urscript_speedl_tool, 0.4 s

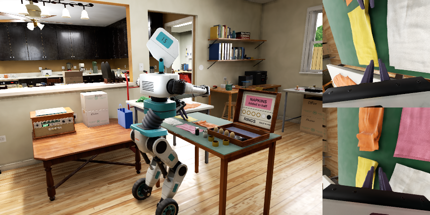R 221 544 1989, 45 85 27, -73 52 -43, 18. L 124 544 2153, 45 85 27, -73 52 -44, 18. Base. Camera 578, 0 21 98, 100 2 0

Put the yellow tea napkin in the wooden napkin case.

speedl(in_tool([0.002, -0.024, -0.056, -0.35, 0.00, 0.00]), a=5) # right
rq_move(220) # right
speedl(in_tool([-0.001, -0.023, -0.055, -0.36, -0.01, 0.00]), a=5) # left
rq_move(220) # left
set_base([0.000, 0.000, 0.000])
